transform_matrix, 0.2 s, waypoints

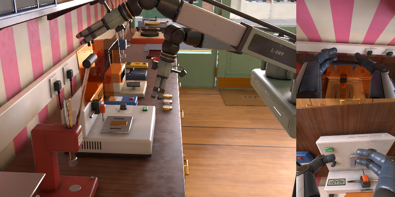R 604 131 155, 26 0 -97, 0 100 0, 46, tips 0 -32 130, 12 31 130, -12 31 131. L 840 219 395, 87 0 -50, 0 -100 0, 42, tips 0 30 146, 12 -29 147, -12 -29 147. Camera 559 1302 582, 6 -94 -35, -100 -6 0
right matrix: -0.966 0.001 0.258 0.604 0.001 1.000 0.001 0.131 -0.258 0.001 -0.966 0.155; gripper: 0.046; thumb: 0.000 -0.032 0.130; index: 0.012 0.031 0.130; middle: -0.012 0.031 0.131
left matrix: 0.500 -0.002 0.866 0.840 0.000 -1.000 -0.002 0.219 0.866 0.001 -0.500 0.395; gripper: 0.042; thumb: 0.000 0.030 0.146; index: 0.012 -0.029 0.147; middle: -0.012 -0.029 0.147

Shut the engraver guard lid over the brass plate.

right matrix: -0.989 0.000 0.149 0.578 0.000 1.000 0.001 0.069 -0.149 0.001 -0.989 0.165; thumb: 0.000 -0.033 0.130; index: 0.012 0.032 0.131; middle: -0.012 0.030 0.130
left matrix: 0.499 -0.002 0.866 0.839 0.000 -1.000 -0.002 0.219 0.866 0.001 -0.499 0.395; thumb: 0.000 0.031 0.146; index: 0.012 -0.028 0.146
